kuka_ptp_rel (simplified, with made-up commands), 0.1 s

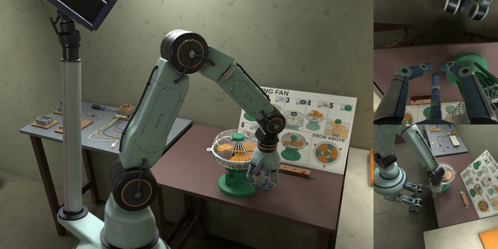R joints 29 13 117 14 42 -111, 354 -186 83, 2 6 -100, 31 95 6, 17, tips 0 -17 146, 15 8 146, -15 8 146. Torso joints 130. Base. Camera -505 -633 797, 66 60 -45, 65 -76 -5

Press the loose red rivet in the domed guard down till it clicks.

PTP_REL {A1 0.30, A2 -0.42, A3 -0.24, A4 -0.03, A5 0.68, A6 -0.20}
